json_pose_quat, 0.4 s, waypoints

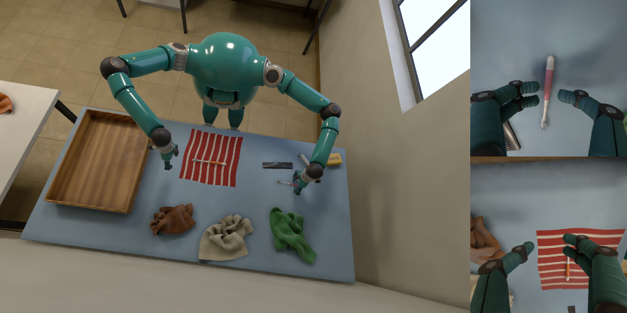R 529 -180 152, -1 0 -100, -100 -1 1, 45, tips 0 -32 145, 12 30 146, -12 30 146. L 517 460 18, 1 -1 -100, 100 -6 1, 25, tips 0 21 129, 12 -20 131, -12 -20 131. Base. Camera 864 63 1117, -38 5 -92, -12 99 10
{"right": {"position": [0.529, -0.180, 0.152], "rotation": [0.002, 0.709, -0.705, -0.002], "gripper": 0.045, "thumb": [0.000, -0.032, 0.145], "index": [0.012, 0.030, 0.146], "middle": [-0.012, 0.030, 0.146]}, "left": {"position": [0.517, 0.460, 0.018], "rotation": [0.007, 0.728, 0.686, -0.001], "gripper": 0.025, "thumb": [0.000, 0.021, 0.129], "index": [0.012, -0.020, 0.131], "middle": [-0.012, -0.020, 0.131]}, "base": [0.000, 0.000, 0.000]}

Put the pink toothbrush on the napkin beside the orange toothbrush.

{"right": {"index": [0.012, 0.031, 0.146], "middle": [-0.012, 0.031, 0.146]}, "left": {"position": [0.518, 0.461, -0.003], "rotation": [0.005, 0.739, 0.673, 0.002], "thumb": [0.000, 0.022, 0.129], "middle": [-0.012, -0.020, 0.130]}}
